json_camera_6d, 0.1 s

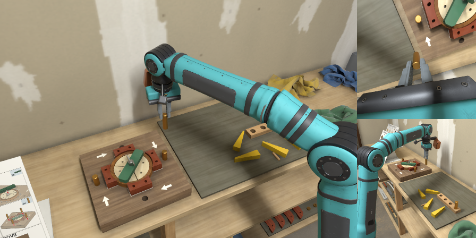R -51 -16 1034, 1 74 67, -96 19 -19, 18. Camera 1710, -1 -75 -67
{"arm": {"position": [-0.051, -0.016, 1.034], "rotation": [0.270, 0.643, -0.717, -0.963, 0.190, -0.192], "gripper": 0.018}}

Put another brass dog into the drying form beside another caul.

{"arm": {"position": [-0.135, -0.003, 1.021], "rotation": [0.269, 0.642, -0.718, -0.963, 0.185, -0.195], "gripper": 0.000}}
